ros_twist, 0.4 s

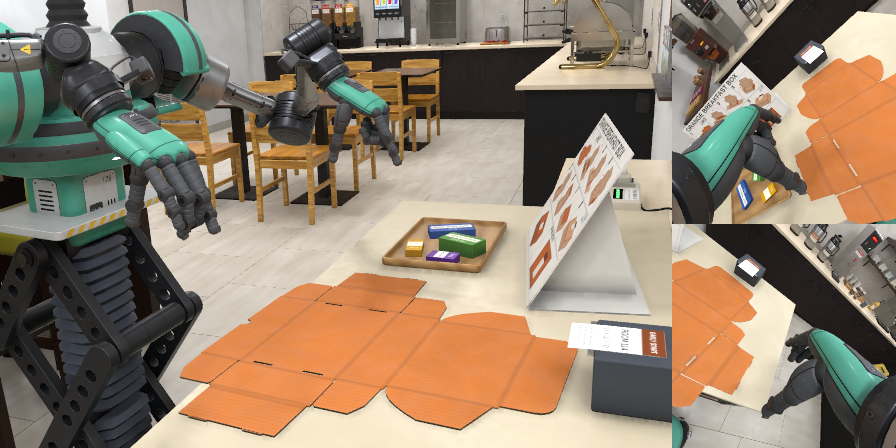R 404 -275 268, 0 0 -100, 100 0 0, 88, tips 15 -12 123, 18 105 124, 4 77 120, -13 85 122, -28 93 107. L 459 173 256, 0 0 -100, -100 0 0, 72, tips 15 12 123, 15 -105 124, 6 -44 74, -10 -40 66, -21 -39 60. Base. Camera 943 -921 495, -43 86 -28, 90 43 -5

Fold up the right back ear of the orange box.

right_twist: {linear: {x: 0.000, y: 0.000, z: 0.000}, angular: {x: 0.00, y: 0.00, z: 0.00}}
right_gripper: {position: 0.072}
right_thumb: {thumb_x: 0.000, thumb_y: 0.000, thumb_z: 0.000}
right_index: {index_x: -0.005, index_y: 0.000, index_z: 0.000}
right_middle: {middle_x: 0.002, middle_y: -0.030, middle_z: -0.069}
right_ring: {ring_x: 0.007, ring_y: -0.060, ring_z: -0.110}
right_little: {little_x: 0.010, little_y: -0.091, little_z: -0.121}
left_twist: {linear: {x: 0.000, y: 0.000, z: 0.000}, angular: {x: 0.00, y: 0.00, z: 0.00}}
left_gripper: {position: 0.072}
left_thumb: {thumb_x: 0.000, thumb_y: 0.000, thumb_z: 0.000}
left_index: {index_x: 0.000, index_y: 0.000, index_z: 0.000}
left_middle: {middle_x: 0.000, middle_y: 0.000, middle_z: 0.000}
left_ring: {ring_x: 0.000, ring_y: 0.000, ring_z: 0.000}
left_little: {little_x: 0.000, little_y: 0.000, little_z: 0.000}
cmd_vel: {linear: {x: 0.000, y: 0.000}, angular: {z: 0.000}}
